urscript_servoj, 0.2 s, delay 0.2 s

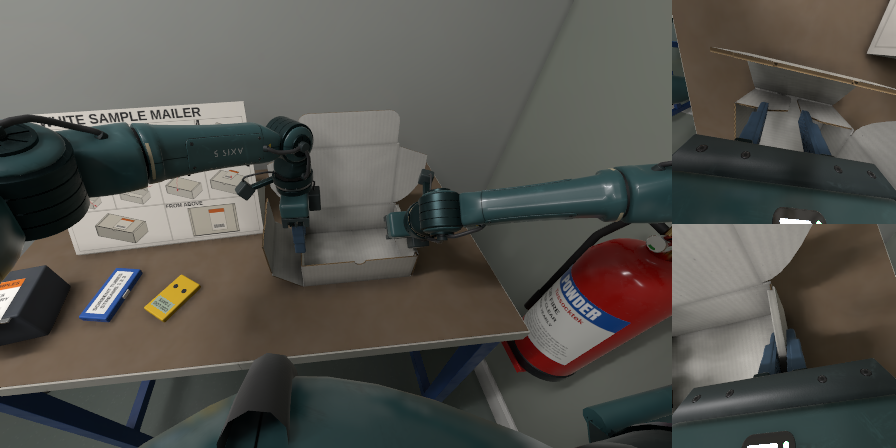R joints 87 54 -114 113 -142 58 -94, 515 -249 844, 59 -5 -80, -9 -100 0, 9. L joints 93 1 -109 62 -74 78 -38, 504 -23 881, -9 1 -100, 99 -11 -9, 44. Torso joints 375. Base. Head -11 45. Camera 106 -16 1306, 70 -14 -70, -20 -98 0
servoj([1.5237, 0.9463, -1.9878, 1.9675, -2.4823, 1.0036, -1.6459]) # right
rq_move(235) # right
servoj([1.6241, 0.0176, -1.8976, 1.0868, -1.2866, 1.3680, -0.6695]) # left
rq_move(154) # left
set_torso([0.375])
set_base([0.000, 0.000, 0.0000])
set_head([-0.1996, 0.7801])

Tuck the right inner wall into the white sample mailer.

servoj([1.5038, 0.8806, -2.0119, 1.9799, -2.6223, 1.1521, -1.5871]) # right
rq_move(244) # right
servoj([1.6073, 0.0133, -1.9079, 1.0721, -1.3002, 1.3493, -0.6773]) # left
rq_move(148) # left
set_torso([0.374])
set_base([0.000, 0.000, 0.0001])
